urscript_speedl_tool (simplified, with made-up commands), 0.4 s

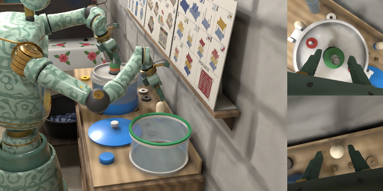R 88 709 1471, 41 90 11, 23 1 -97, 56. L -123 605 1627, 35 91 23, 54 0 -84, 59. Base. Camera 848, 1 44 90, 100 -2 0

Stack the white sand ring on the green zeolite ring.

right: speedl(in_tool([0.000, 0.000, 0.000, 0.00, 0.00, 0.00]), a=5)
right: rq_move(125)
left: speedl(in_tool([0.068, -0.016, -0.086, -0.04, -0.01, 0.09]), a=5)
left: rq_move(119)
set_base([0.000, 0.000, 0.000])
